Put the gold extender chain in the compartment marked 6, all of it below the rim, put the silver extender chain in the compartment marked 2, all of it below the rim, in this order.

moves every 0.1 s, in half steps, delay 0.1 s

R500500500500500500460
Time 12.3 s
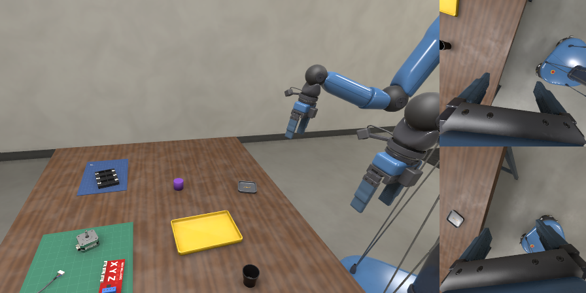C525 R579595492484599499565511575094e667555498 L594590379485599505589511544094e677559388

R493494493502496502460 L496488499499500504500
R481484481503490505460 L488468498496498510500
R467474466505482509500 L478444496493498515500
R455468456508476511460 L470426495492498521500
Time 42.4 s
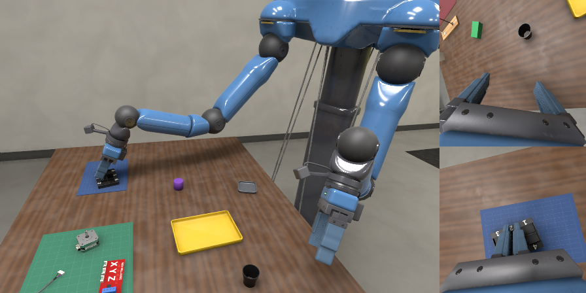C525 R405623446455588487472500596015e500585494 L557602353471587459523547585094e611604423

hold
R501496502
R503478500
R508458501500500500525
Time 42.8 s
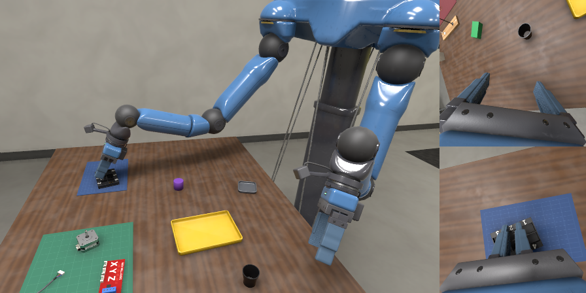C525 R405621447454588487472500596015e500585494 L557602353471587459523547585094e611604423

R521440505
R534430510
R542426512
R542430512
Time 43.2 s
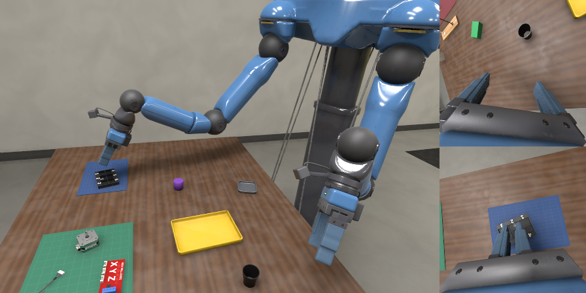C525 R411608448454588486472500596019e501586494 L557602353471587459523547585094e611604423

R533448509
R522466507
R510484503
hold
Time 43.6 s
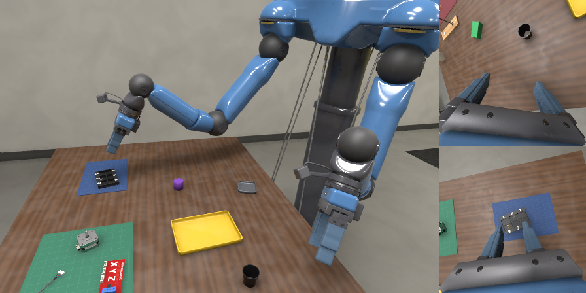C525 R417598450454588486472500596040e502587494 L558602353471587459523547585094e611604423

hold
hold
hold
hold
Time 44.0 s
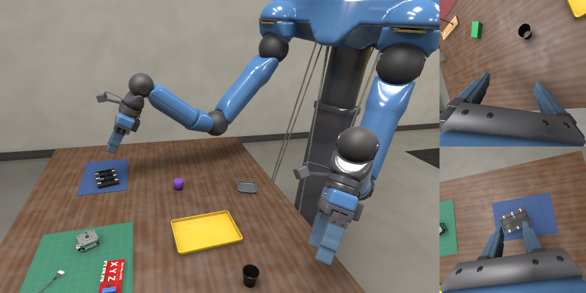C525 R417598450454588487472500596040e502587494 L557602353471587459523547585094e611604423

hold
hold
hold
hold
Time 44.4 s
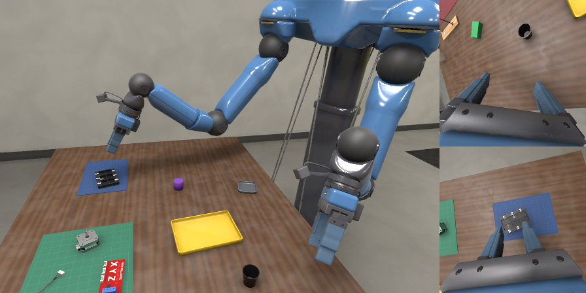C525 R417598450455588487472500596040e502587494 L558602353471587459523547585094e611604423

done
